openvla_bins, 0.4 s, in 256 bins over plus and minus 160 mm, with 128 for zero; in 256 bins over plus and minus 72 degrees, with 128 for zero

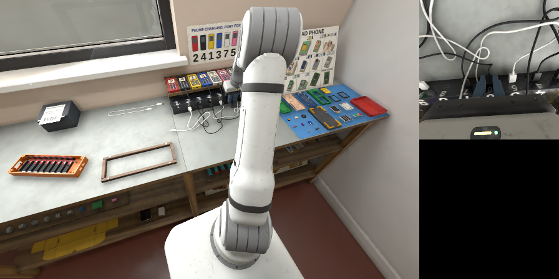R 112 -200 861, -8 42 90, -96 23 -19, 15. Base. Camera 572, 0 -64 -77

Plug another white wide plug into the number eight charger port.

128 126 125 128 128 128 57 128 128 128
